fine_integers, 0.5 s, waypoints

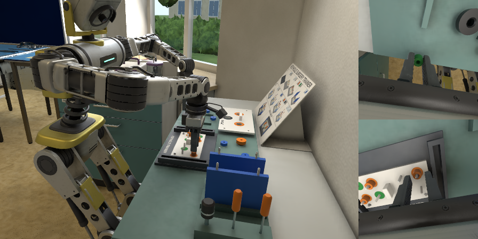R 441 -68 72, 0 0 -100, 2 -100 0, 27. L 314 360 47, 0 0 -100, 1 -100 0, 16. Base. Camera 567 -849 496, -21 90 -39, 97 24 2
44150,-6833,7233,-31381,-345,-31,2658,31427,35992,4739,-31414,-126,-11,1646,0,0,0

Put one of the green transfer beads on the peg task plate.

46592,-15168,13974,-30918,5373,-93,2958,35830,25945,7902,-31049,4770,4,41,-32,-2,-3
